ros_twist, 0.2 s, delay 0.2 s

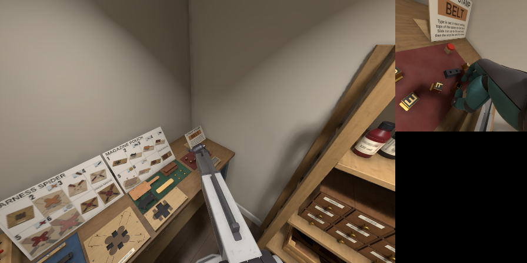R 768 -126 826, 0 0 -100, 76 -65 0, 8, tips 18 29 104, 18 67 105, 6 36 86, -9 32 78, -19 32 71. Base. Camera 39 144 1628, 79 -25 -56, -30 -95 0

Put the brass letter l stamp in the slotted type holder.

twist: {linear: {x: -0.002, y: 0.000, z: 0.001}, angular: {x: 0.00, y: 0.00, z: 0.00}}
gripper: {position: 0.000}
thumb: {thumb_x: 0.000, thumb_y: 0.000, thumb_z: 0.000}
index: {index_x: 0.000, index_y: -0.009, index_z: -0.002}
middle: {middle_x: 0.000, middle_y: 0.000, middle_z: 0.000}
ring: {ring_x: 0.000, ring_y: 0.000, ring_z: 0.000}
little: {little_x: 0.000, little_y: 0.000, little_z: 0.000}
cmd_vel: {linear: {x: 0.000, y: 0.000}, angular: {z: 0.00}}
